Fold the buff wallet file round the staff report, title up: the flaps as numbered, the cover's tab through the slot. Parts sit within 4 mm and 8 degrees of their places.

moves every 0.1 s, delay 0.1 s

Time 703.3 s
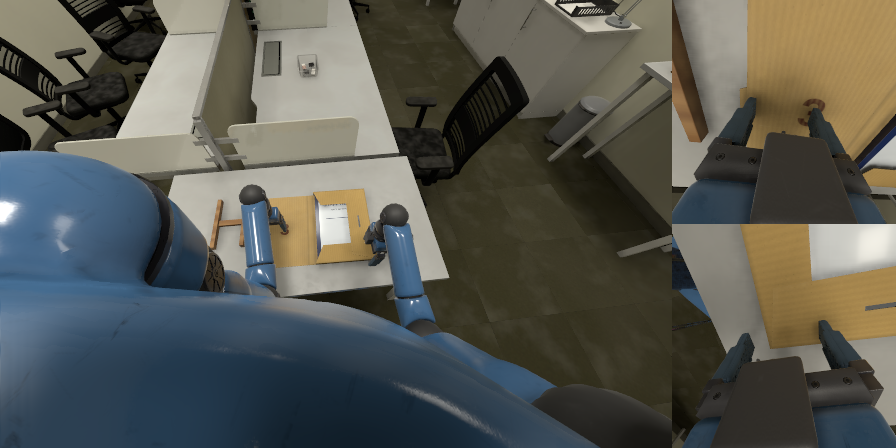C562 R530693324482598493489505599094e551647250 L437700349504600500600496509076e451650271

L499500501500500500500
L497496500500500502500
L492493500500500502500
L489493499500500501500
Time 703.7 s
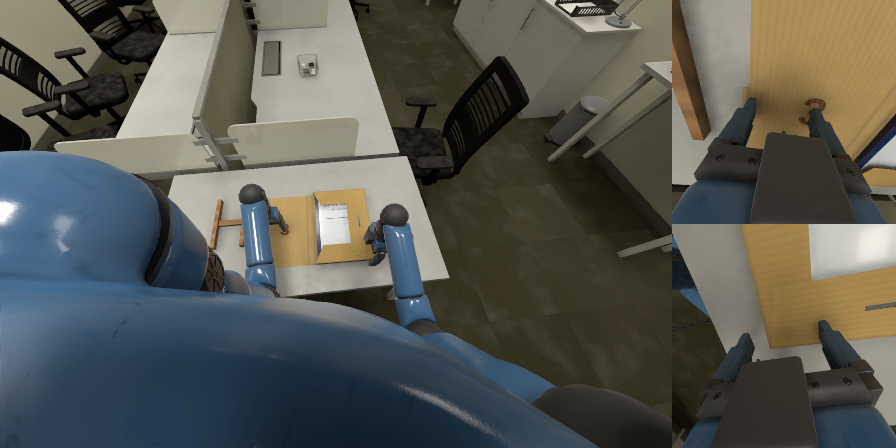C562 R530693324482598493489505599094e551647250 L436698349503600500600497509076e451650271

L488497500
L489500500500500499500
L493503500
L498504500
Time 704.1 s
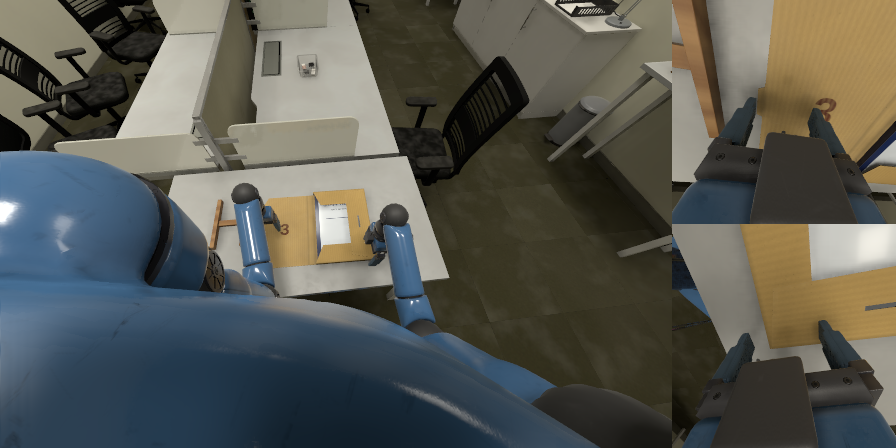C562 R530693324482598493489505599094e551647250 L431697348503600500600497509076e450650272

hold
L500501501
hold
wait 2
L499503500500501499500
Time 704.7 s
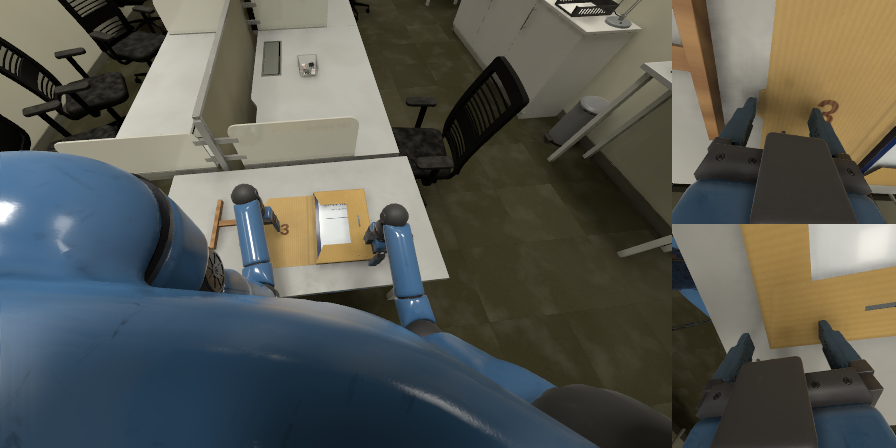C562 R530693324482598493489505599094e551647250 L431698348503600500600497509076e450650272

L499506500
L499506500
L500505500
L500503500
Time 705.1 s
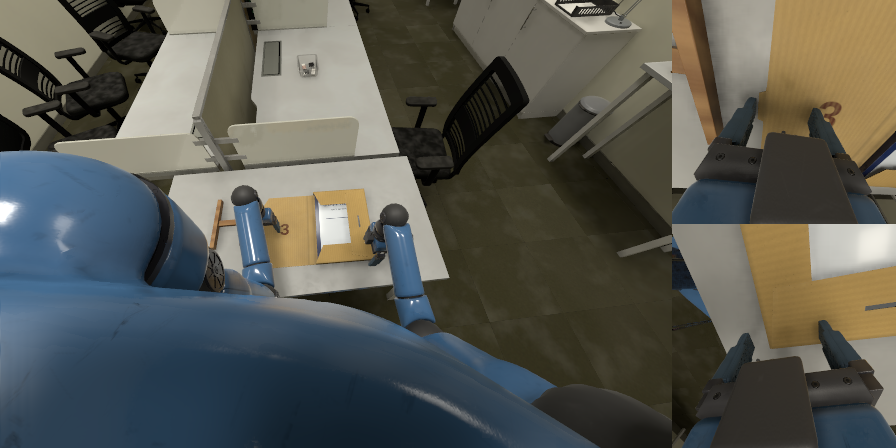C562 R530693324482598493489505599094e551647250 L431700348504600500600496508076e450650272

hold
hold
L503502500500502499500
L506501500500503499500
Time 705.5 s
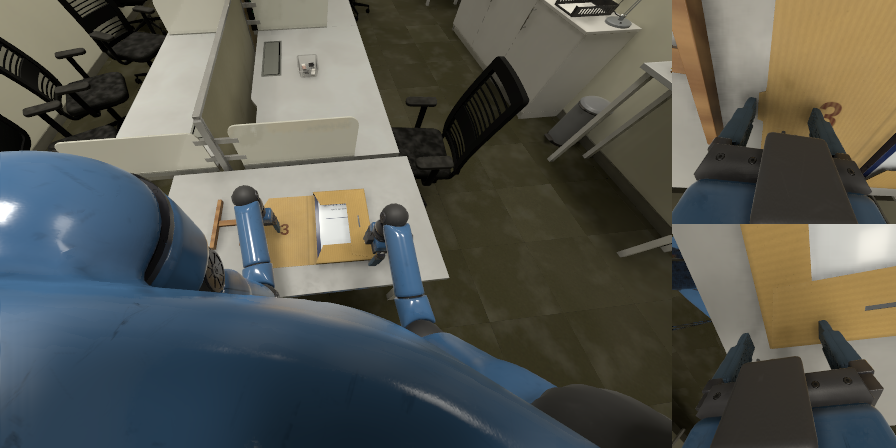C562 R529693324482598493489505599094e551647250 L431700348503600500600497508076e450650272

L506501500500503498500
L505501501
hold
hold
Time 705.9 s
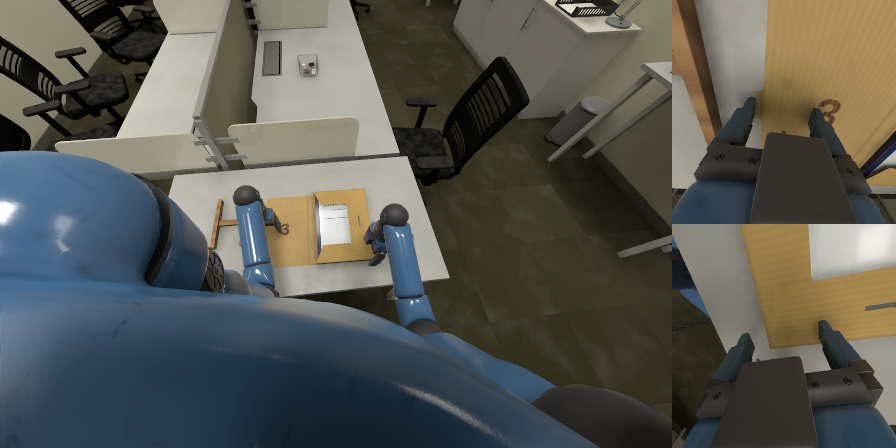C562 R530693324483598493489505599094e551647250 L432700348503600500600497505077e451650272

hold
L505499500508500497500
L506497500515500496500
L507497500514497496500
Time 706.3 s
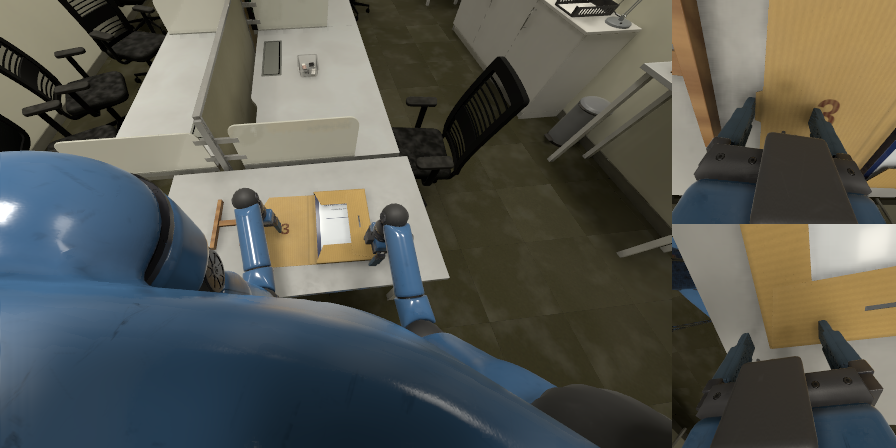C562 R530693324483598493490505599093e551647250 L432700348504600508600495505078e451650269

L506497501510494496500
L506499501505495497500
L505500501
hold
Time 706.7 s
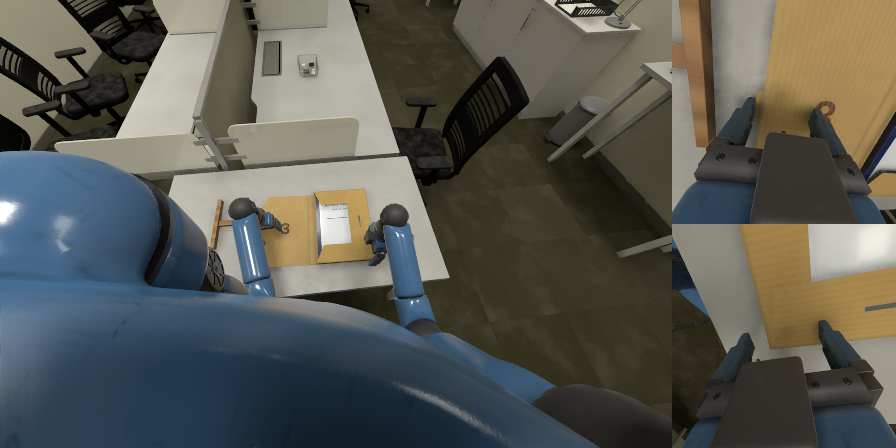C562 R530693324483598493490505599094e551647250 L433698349506598521599492511078e454650261

hold
hold
hold
hold
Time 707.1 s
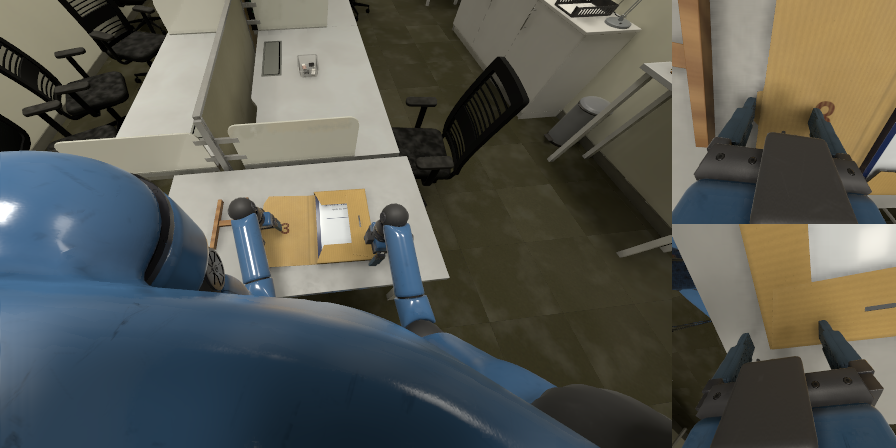C562 R530693324483598493490505599094e551647250 L433698349507598521599491511077e454650261

hold
hold
hold
hold
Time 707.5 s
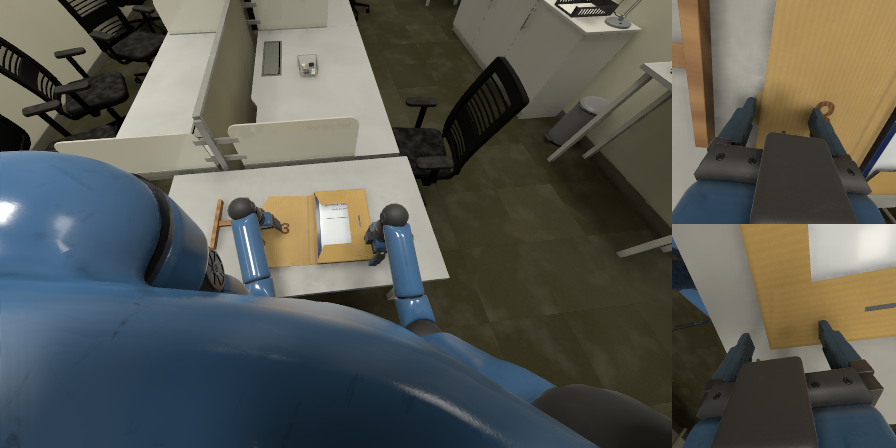C562 R530693324483598493490505599094e551647250 L433698349507597521599491511077e454650261

L503502500500500502500
L503503500500500505500
L503503500498500506500
L504503500497501505500
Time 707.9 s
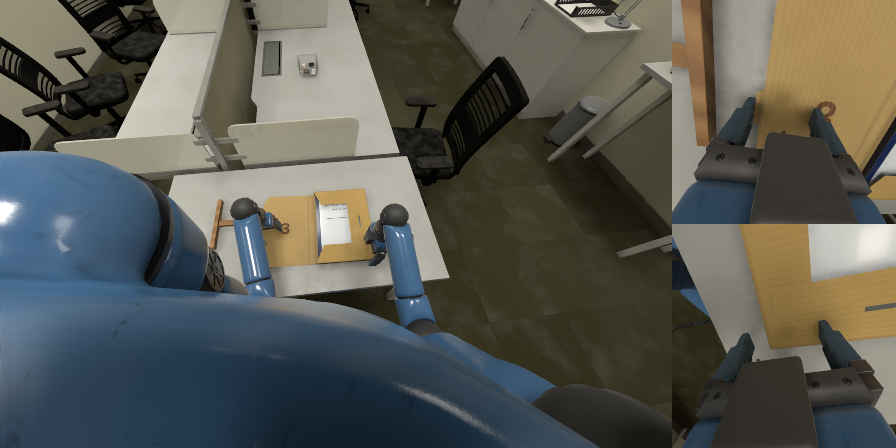C562 R530693324483598493490505599094e551647250 L433698349502598521599496511078e454650261

L506502499495501504500
L505501500493501503500
L504500500492501501500
L503500500492501499500
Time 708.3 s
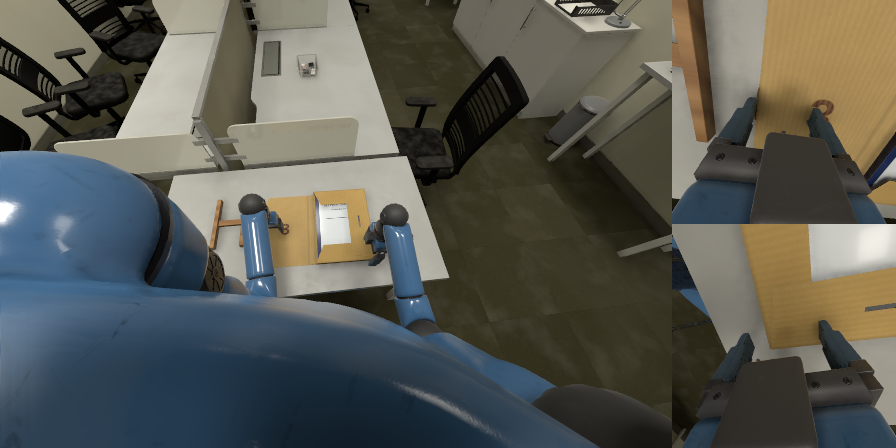C562 R530693324483598493489505599094e551647250 L434699349496599511600503509077e452650264

hold
L502500500498500499500
hold
hold
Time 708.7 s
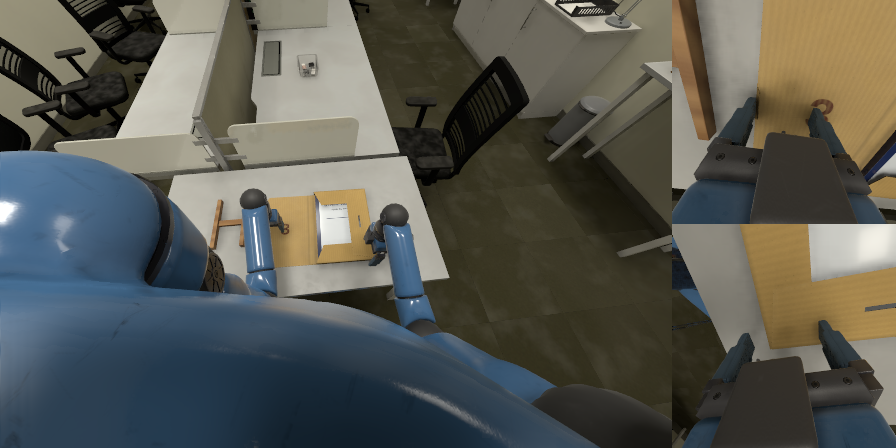C562 R530693324483598493489505599094e551647250 L435699348497600507600502508076e452650267

hold
hold
L502501502496500499500
L504501502493500498500
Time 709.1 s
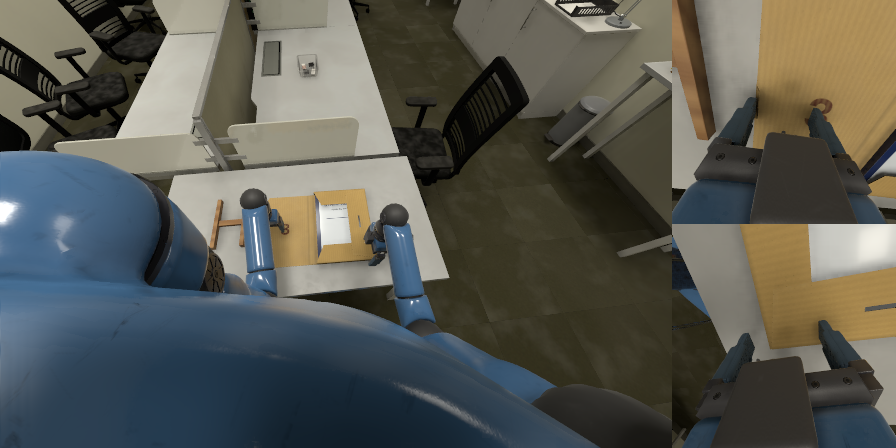C562 R530693324483598493489505599094e551647250 L435699349498600504600502508076e452650269

L505501502495500497500
L506501502498500496500
L504502501500500495500
L502504501501500496500
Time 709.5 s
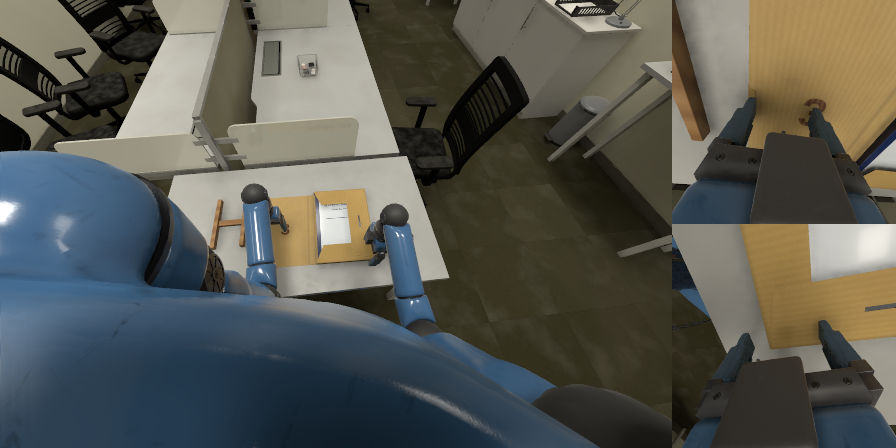C562 R530693324483598493489505599094e551647250 L437699349502600500600498508076e451650271

hold
L500503500500500499500
L499500500500500500500
L497496500499500501500
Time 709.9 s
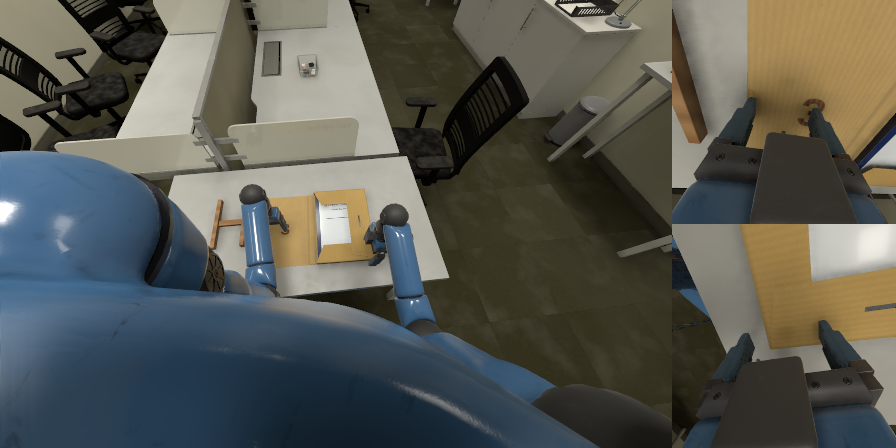C562 R530693324483598493489505599094e551647250 L437700349504600501600496508076e451650272

L493494500499500502500
L489494500
L488497500
L489500500501500498500
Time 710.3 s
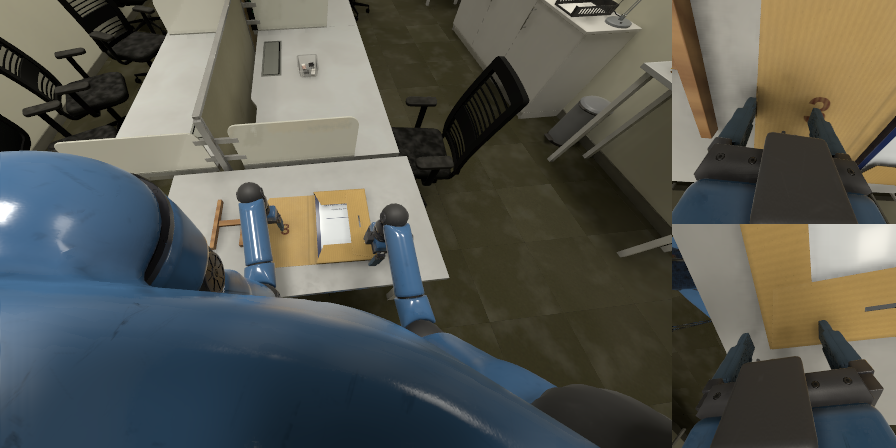C562 R530693324483598493489505599094e551647250 L434697349502600500600498508076e451650272

L493502500
L497504500
hold
hold
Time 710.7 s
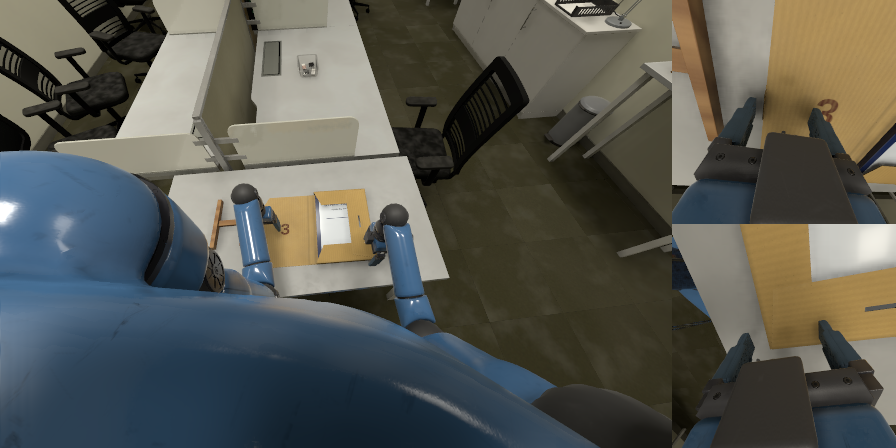C562 R530693324483598493489505599094e551647250 L432698349504600501600496508076e450650272

hold
hold
hold
L503503503499500500500
L505506506
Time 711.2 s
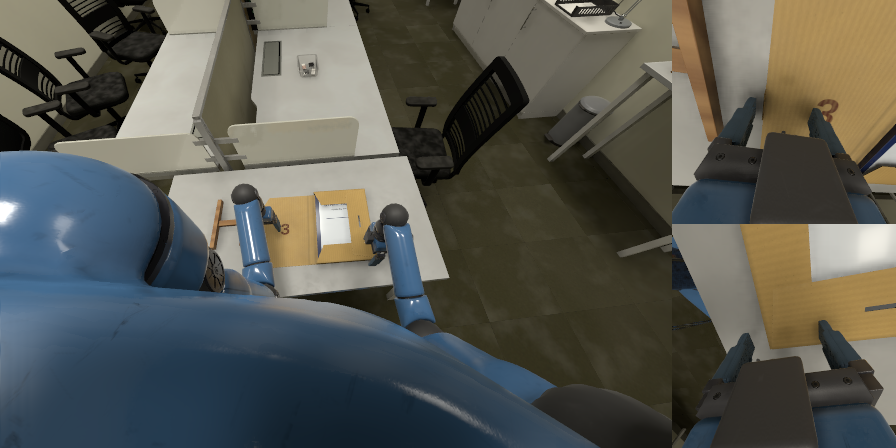C562 R530693324483598493489505599094e551647250 L432699349504600500600496508076e450650273

L504505505
L502503502
L504502501
L506501501
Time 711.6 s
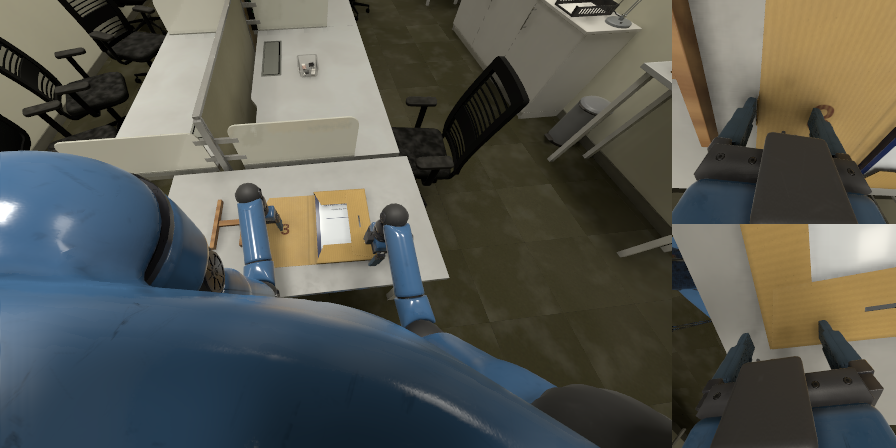C562 R530693324483598493489505599094e551647250 L433700350504600500600496508076e450650273

L505501501500500500500
hold
L503498500500500498500
L503496500500500497500
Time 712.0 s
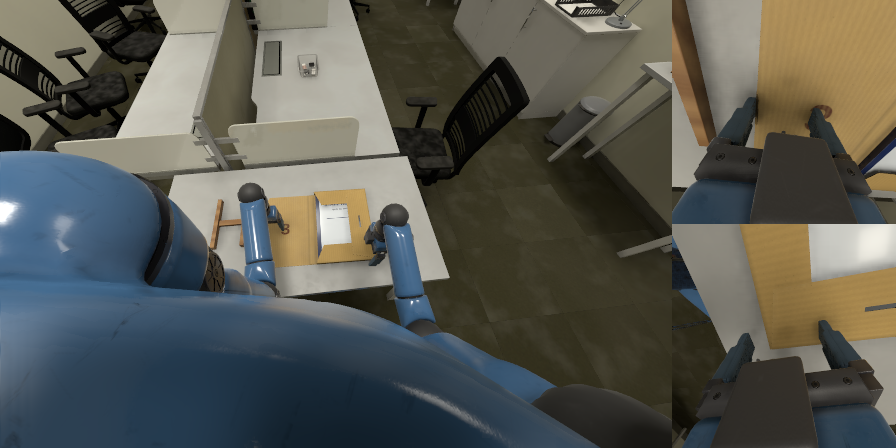C562 R530693324483598493490505599094e551647250 L435700350503600500600498509077e451650273

L502496500500502497500
L502497499501504496500
L502498499505503495500
L503498500510501495500
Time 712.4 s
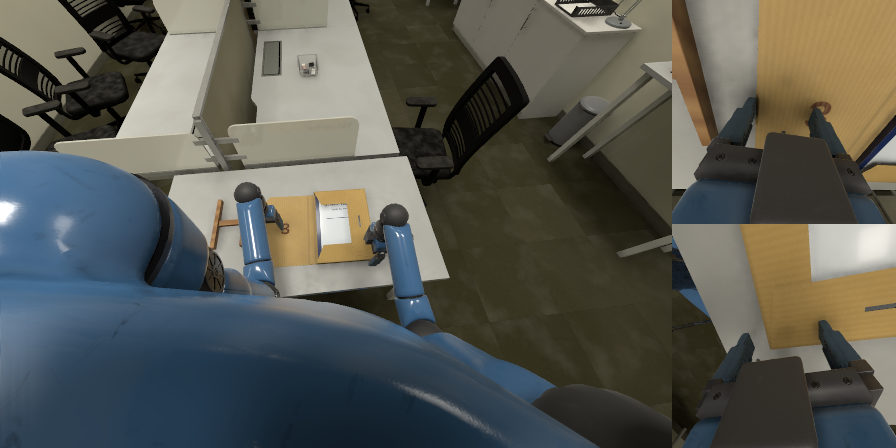C562 R530693324483598493490505599094e551647250 L434698350506600501600493505077e450650273

L503497500513500494500
L503495500513499493500
L502492500513498492500
L502488500512497491500
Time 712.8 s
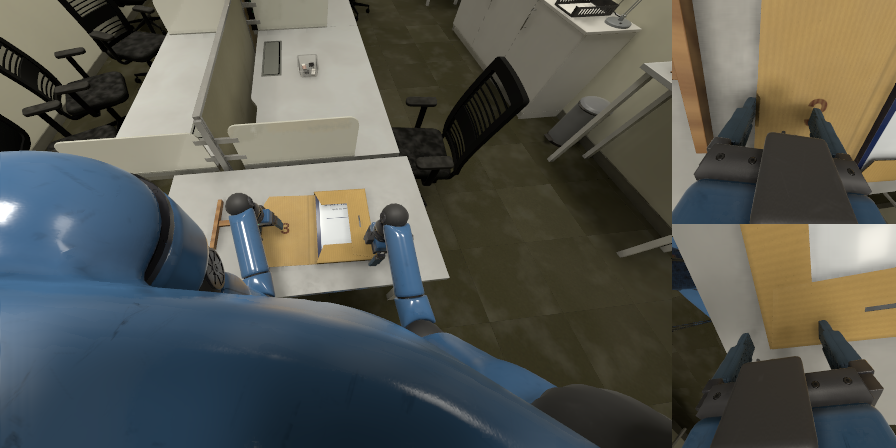C562 R530693324483598493489505599094e551647250 L434696350515596523598483504077e453650263

L502483501509495489500
L502478501507495487500
L503474501505496486500
L504471501503498488500
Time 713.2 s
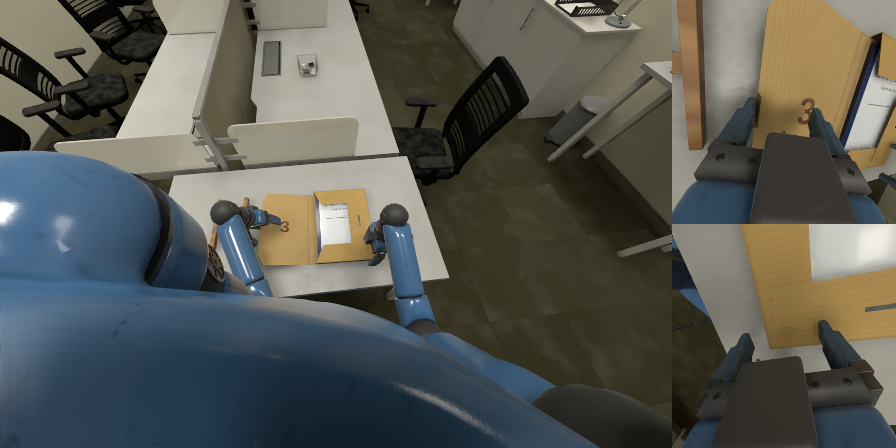C562 R530693324483598493489505599094e551647250 L435688351528590535594468508076e454650260

L508468502502499491500
L511467502501500495500
L515467503500500497500
L519468505
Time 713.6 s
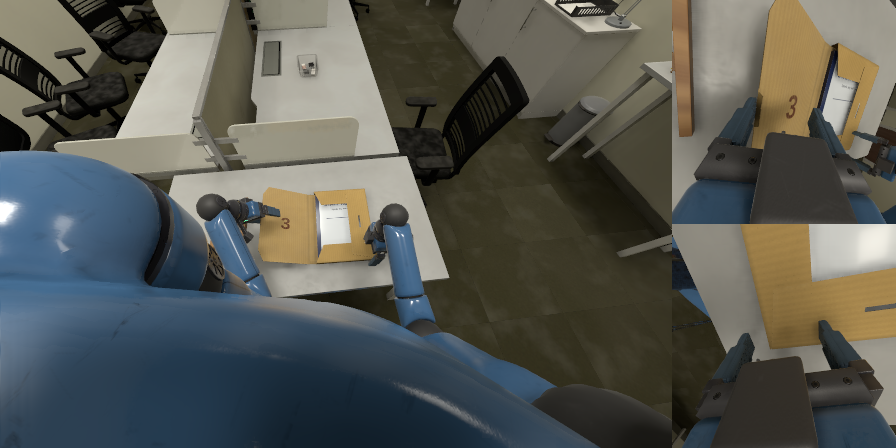C562 R530693324483598493489505599094e551647250 L440672351538585537590457508076e453650263

L523468508501500500500
L527469511
L531472514501500500500
L535476516
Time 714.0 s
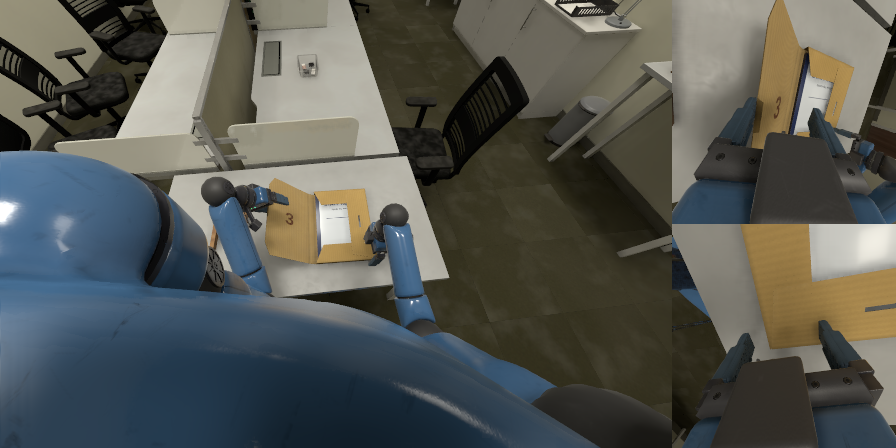C562 R530693324483598493489505599094e551647250 L450660355537585538590457508076e451650267

L536481516
L537483515500500499500
L539484513
L541486510
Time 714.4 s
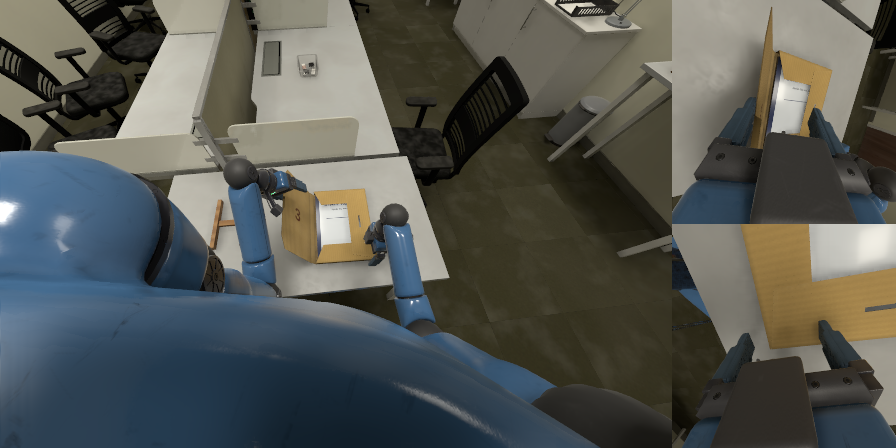C562 R530693324483598493489505599094e551647250 L466651361537585538590457508076e451649274

L543490507
L544493506
L543498505500500500500
L541502504500500501500
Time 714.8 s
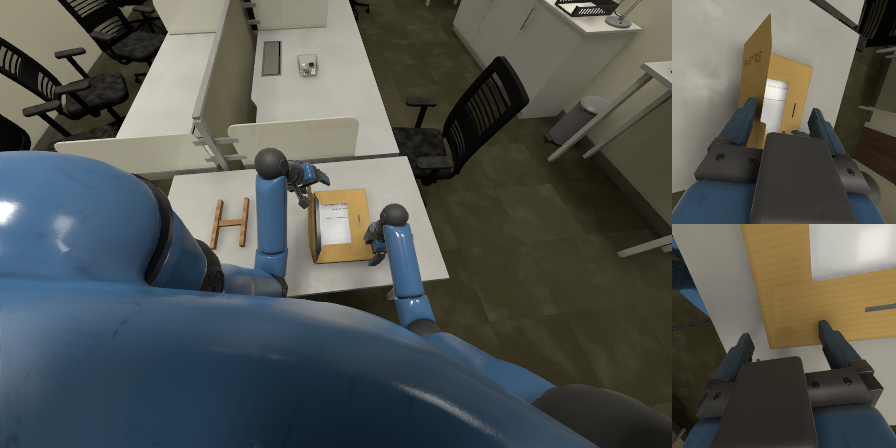C562 R530693324483598493489505599094e551647250 L485647364537585539590457508076e454649280

L538507504500501503500
L533508503500501503500
L519505502500500502500
hold
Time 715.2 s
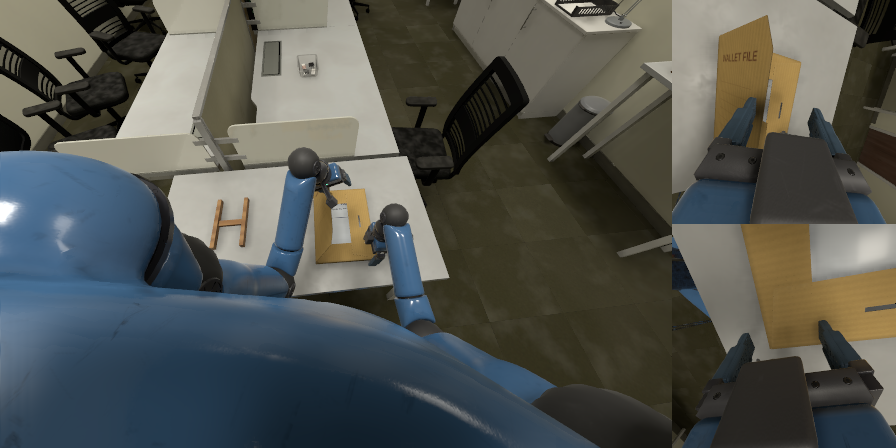C562 R529693324482598493489505599094e551647250 L501650365533586538592461508076e459648283

hold
L499500500
hold
hold
R499504498498499503500 L516508503497501501500
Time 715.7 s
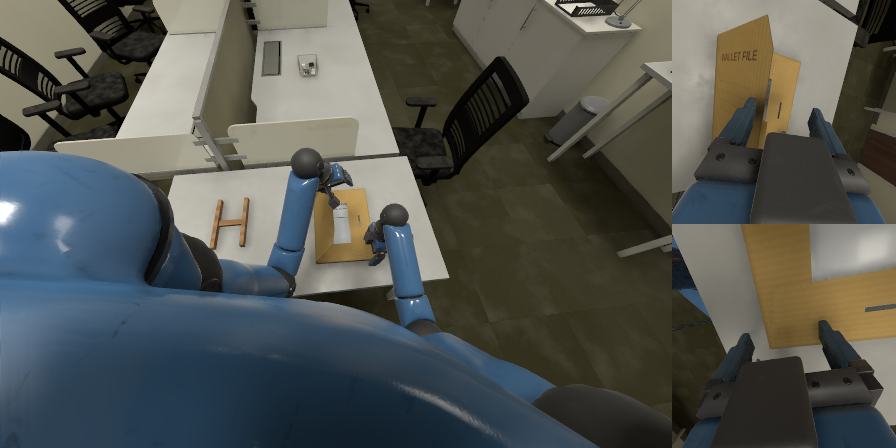C562 R530693324483598493489505599094e551647250 L501650365533586538592461508076e460648283

R500504498498499505500 L531517504494502503500
R501503498498499505500 L535524505492503504500
R502503498497499505500 L532528504490504504500
R502503499497499505500 L528532503488504503500
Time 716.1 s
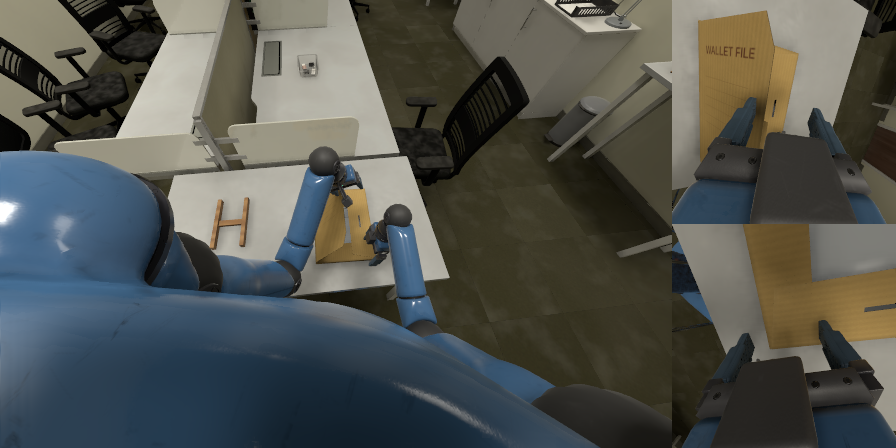C562 R530693324478597493488505599094e552647250 L512656367531590531593465508076e465646288

R503503499498500504500 L525534502487504503500
L521535501488504502500
R503503499 L517534501491503502500
L512532501494502502500
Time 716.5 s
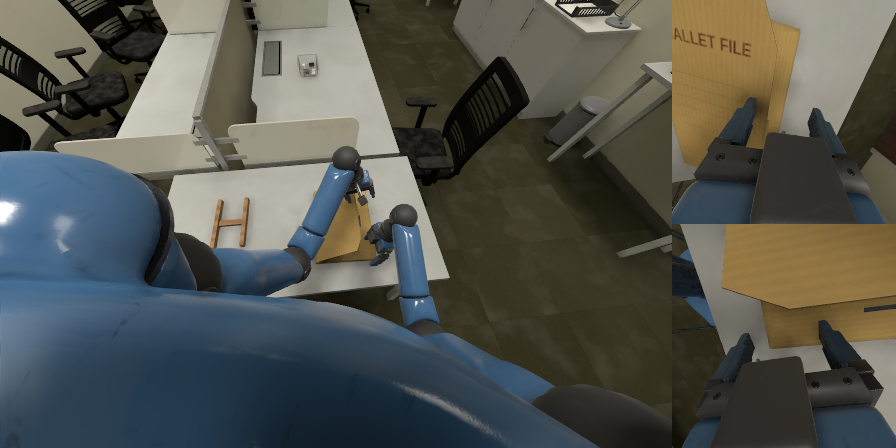C562 R530693324472596492487504599094e553647250 L523671368527596511596472509076e471642296

R503504499 L508530501497501503500
R503504498498501500500 L505526501499500504500
L502522500500500504500
L501513501500500503500
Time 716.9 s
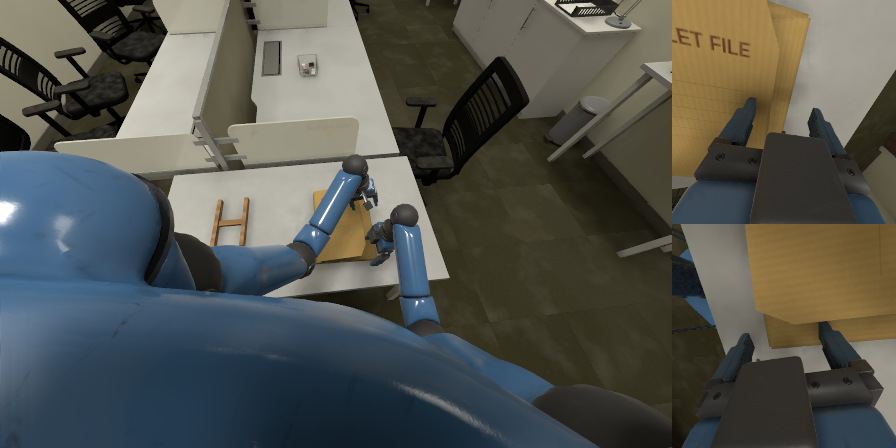C562 R531693324471595492487504599094e553647250 L527686368522597505597478509076e474641298

L501505500
hold
hold
L500500501
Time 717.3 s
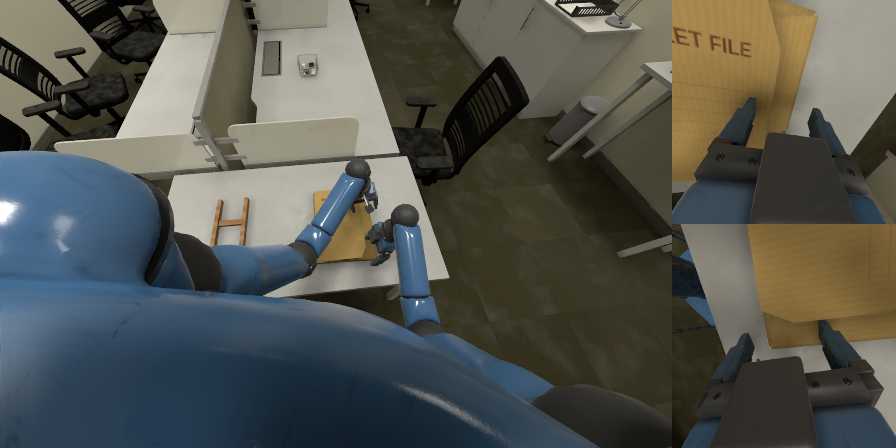C562 R531693324471596492487504599094e553647250 L527688368520598505598480509076e474641298

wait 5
L501500500
hold
L501500501
hold
hold
R501503498 L500496500
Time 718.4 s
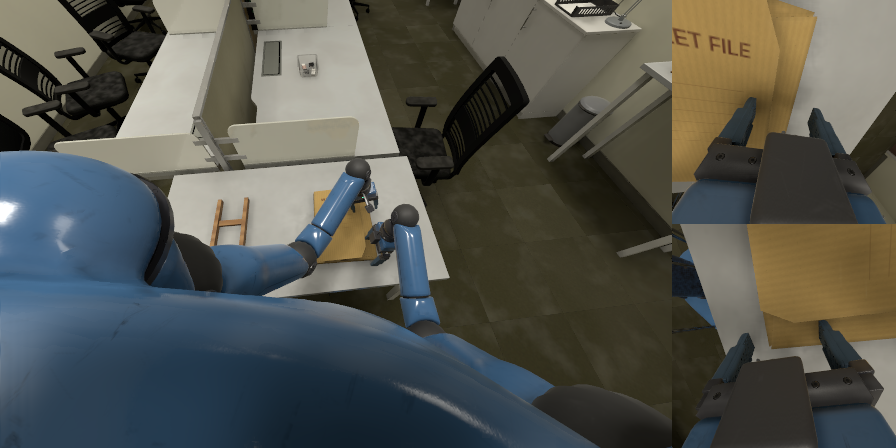C562 R531693324471596492488504599094e553647250 L527688368520598505598480509076e474641298

R501502498 L500492500
R501501498 L499492500
R501500498 L499494500
hold
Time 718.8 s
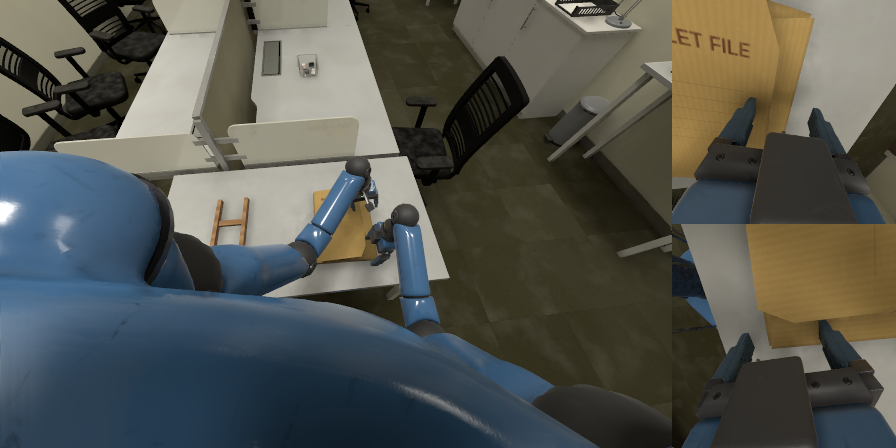C562 R531692324472596492488505599094e553647250 L527685368520598505598480509076e474641298

hold
R500503498 L501502500
R500504498 L501505500
R500505498 L501507500
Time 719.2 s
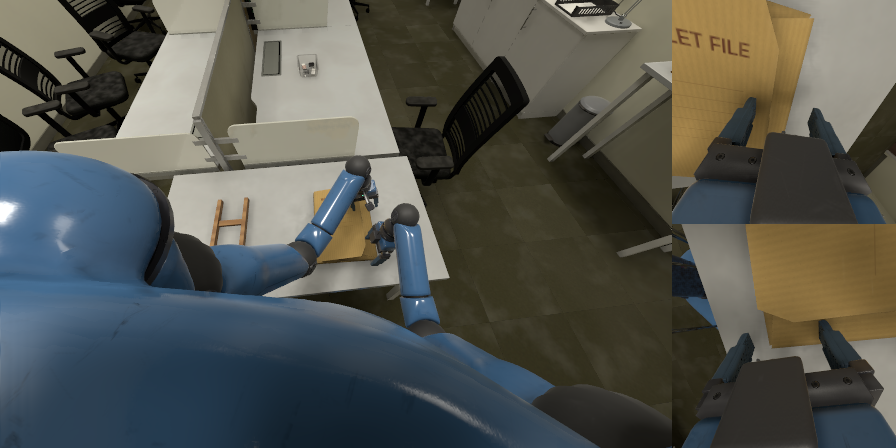C562 R531692324472596492488505599094e553647250 L527685368520598505598480509076e474641298

R500506498 L501509500
hold
hold
hold
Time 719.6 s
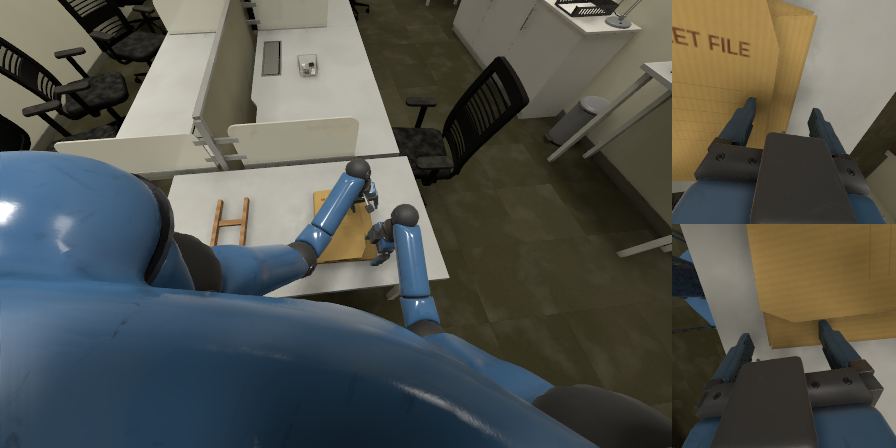C562 R531693324472596492488504599094e553647250 L527688368520598505598480509076e474641298

hold
hold
R501504498 L501502501
R502504498 L501504501
L501505501
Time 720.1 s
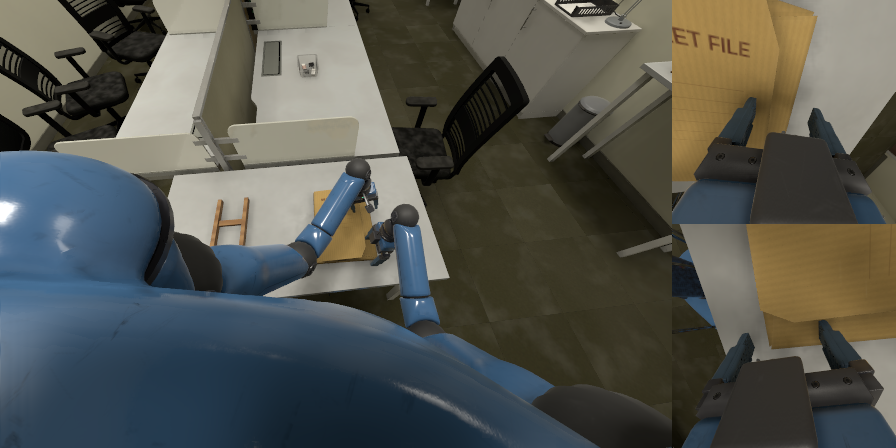C562 R531693324471596492488504599094e553647250 L528688368520598505598480509076e474641298

L500506500
L500507500
L500507500
L500507500
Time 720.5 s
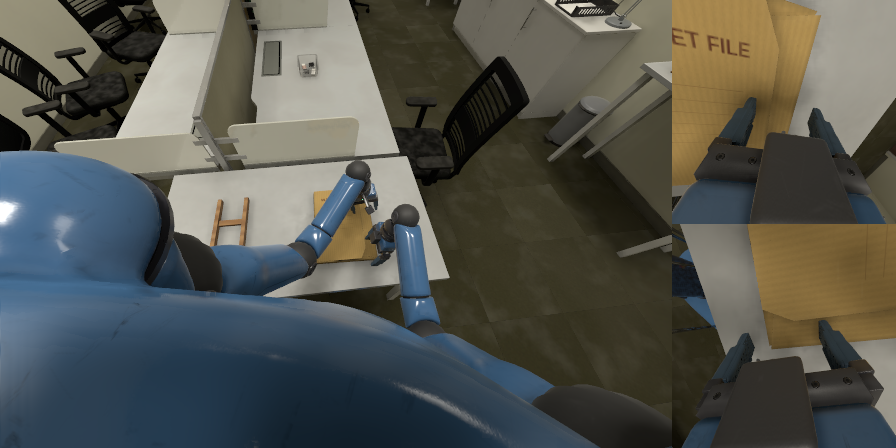C562 R531693324471596492488504599094e553647250 L528690368520598505598480509076e474641298

L500509500
hold
hold
L501503500
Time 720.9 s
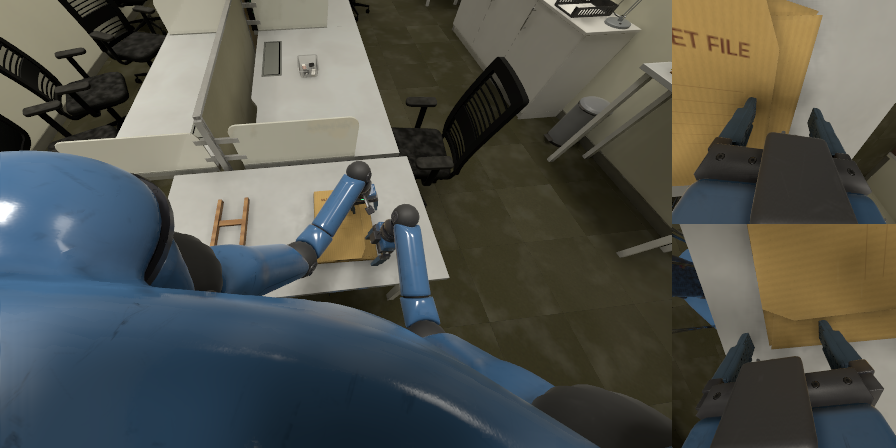C562 R531693325471596492488504599094e553647250 L528691368519598505598481509076e474641299

L501498500
L501493500
L501491500
L500494501
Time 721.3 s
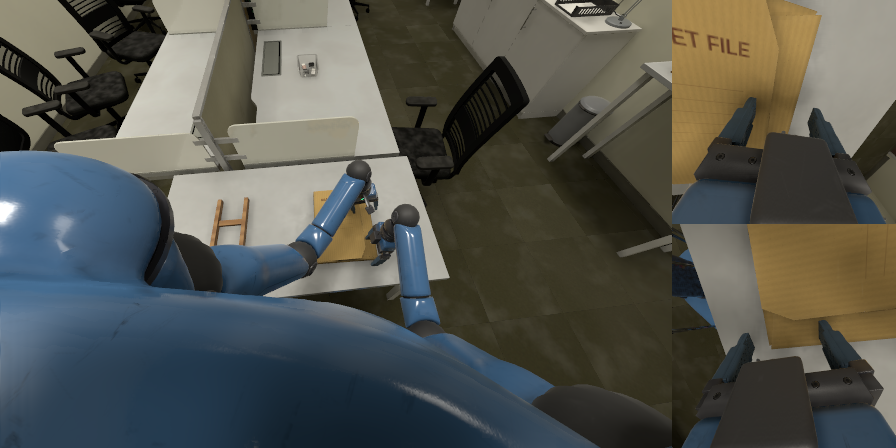C562 R531693324471596492488504599094e553647250 L528688368520598505598480509076e474641298

hold
hold
hold
L500497500
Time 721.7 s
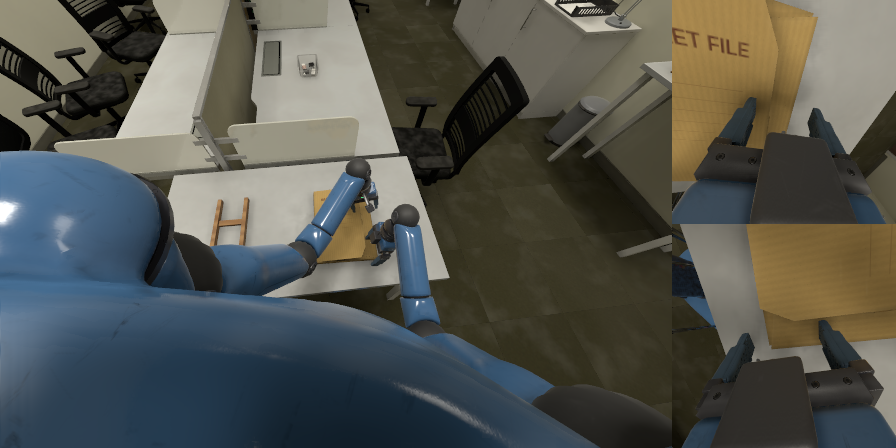C562 R531693324472596492488504599094e553647250 L527688368520598505598480509076e474641298

L499493500
L498493500
L498495500
L499500500
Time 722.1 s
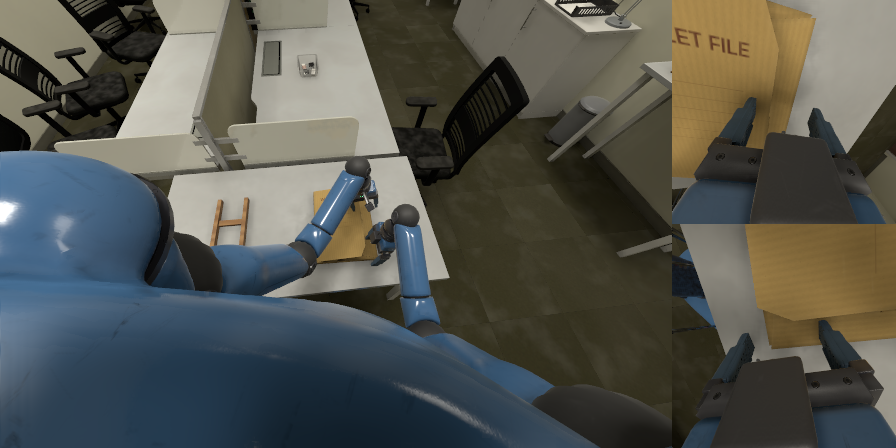C562 R531693324472596492488504599094e553647250 L527685368520598505598479509076e474641298

L500506501
L500509501
L501509500
L501508500
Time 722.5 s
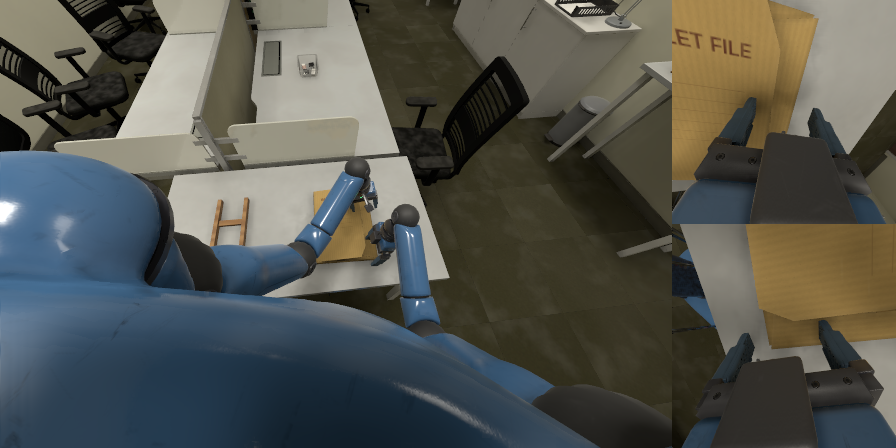C562 R531693324472596492488504599094e553647250 L527688368520598505598480509076e474641298

L501506500
hold
L500501500
hold
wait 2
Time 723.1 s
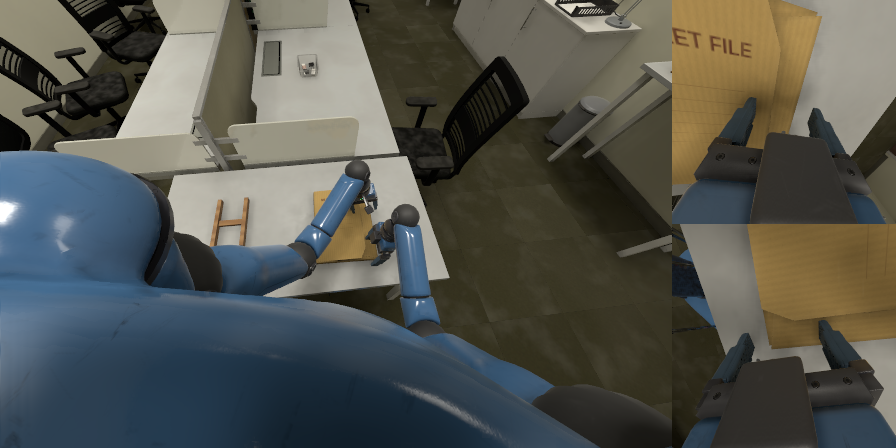C562 R531693324472596492488504599094e553647250 L527689368520598505598480509076e474641298

R501504498
R502504498
hold
R502504498
L500502501
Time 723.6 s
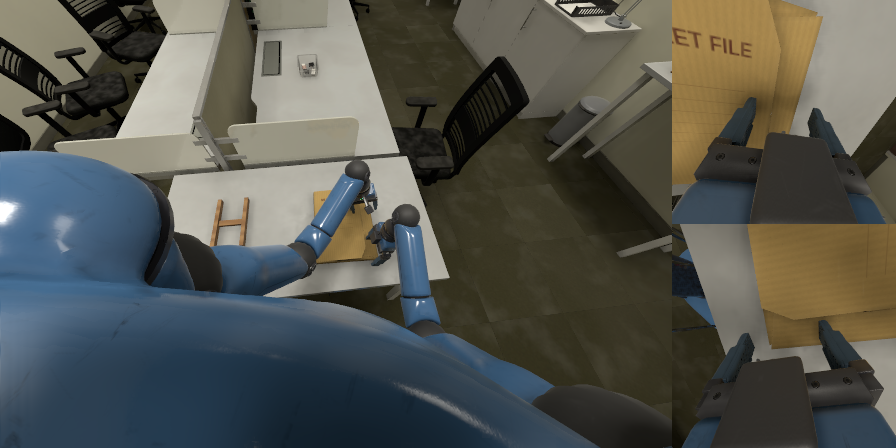C562 R532693324471596492488504599094e553647250 L527689368520598505598480509076e474641298

L500503501
L500503500
L500503500
hold
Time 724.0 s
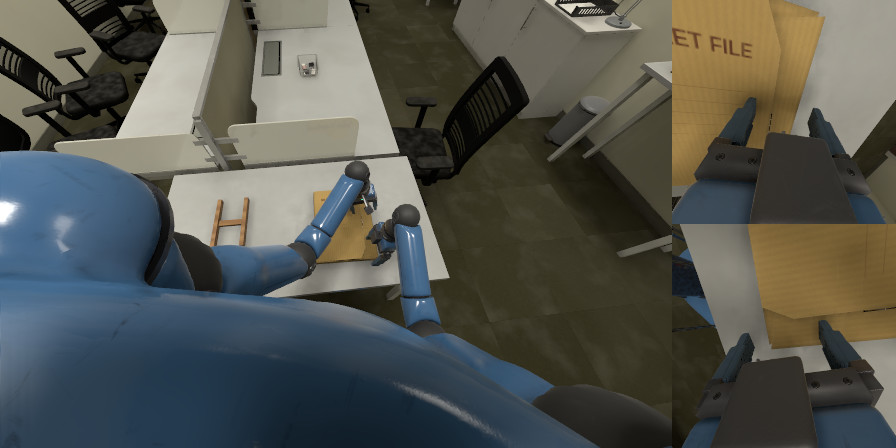C562 R532693324471596492488504599094e553647250 L527690368520598505598480509076e474641297

hold
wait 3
R499504498
R498504498
R497504498
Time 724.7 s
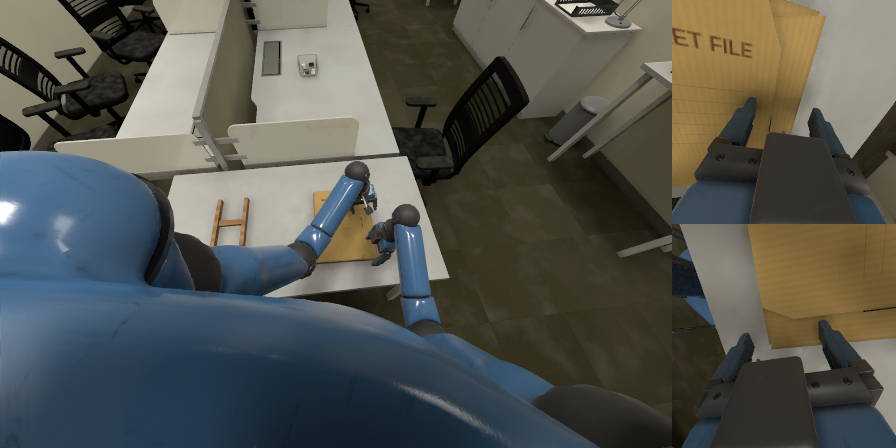C562 R532693324472596492488504599094e553647250 L527691368520598505598480509076e474641297

hold
R498504498
hold
hold
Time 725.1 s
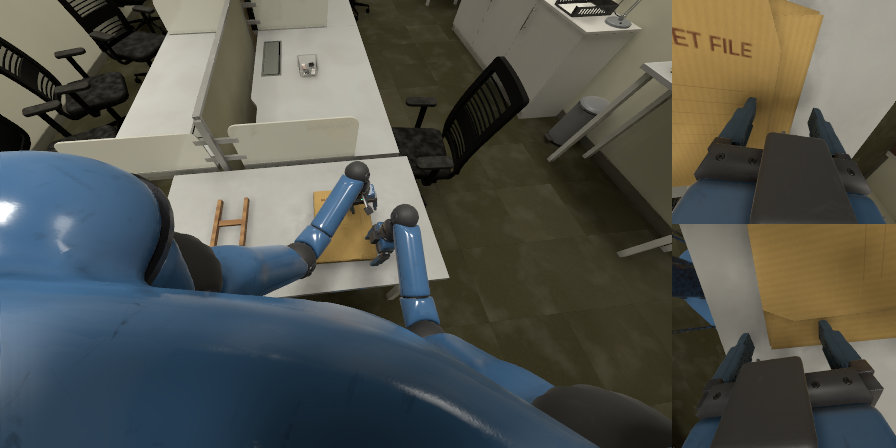C562 R531693324472596492488504599094e553647250 L527691368520598505598480509076e474641298

hold
hold
hold
R500504498 L500502501
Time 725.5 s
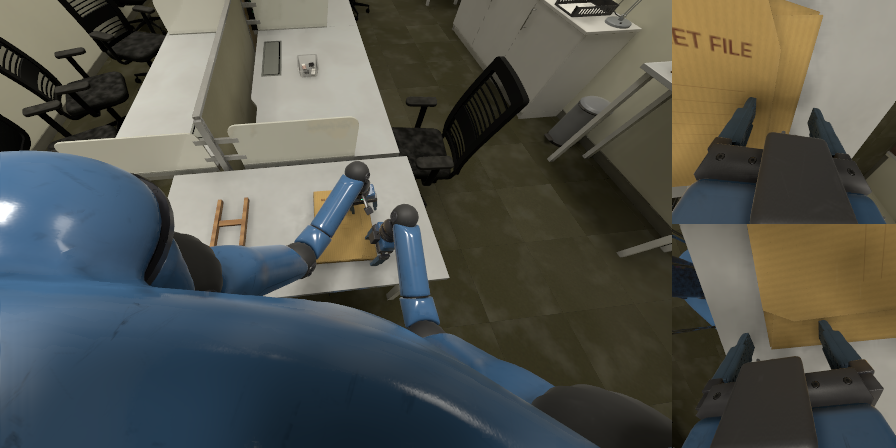C562 R531693324472596492488504599094e553647250 L527691368520598505598480509076e474641298

R501504498 L500503501
L501504501
L501505500
hold
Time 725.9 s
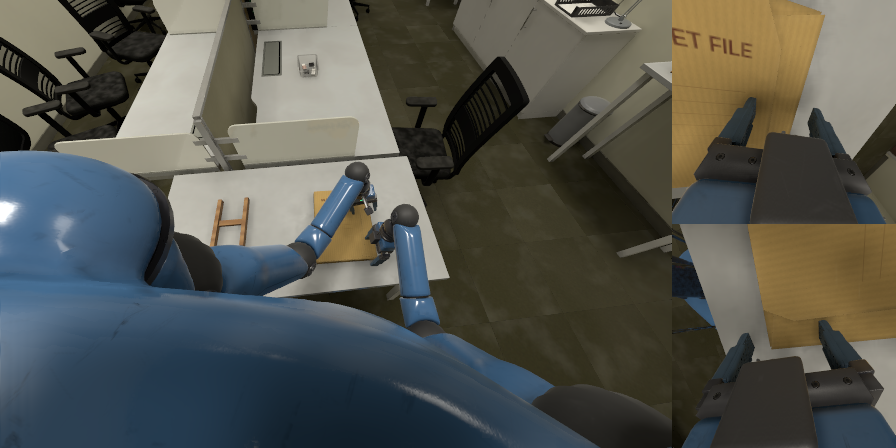C562 R531693324472596492488504599094e553647250 L527692368520598505598480509076e474641298

hold
L500500500
L500496500
L500492501
L501490501
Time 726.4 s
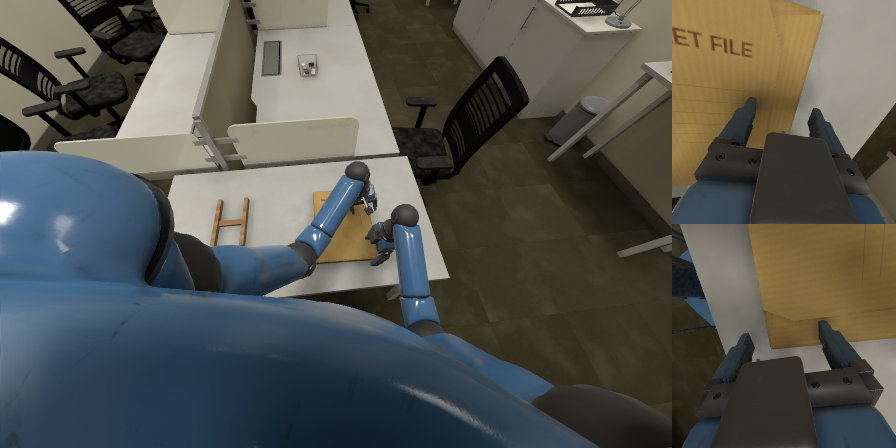C562 R531693324471596492488504599094e553647250 L527690368520598505598480509076e474641298

L501494500
hold
hold
R500502498 L500500501
R500499498
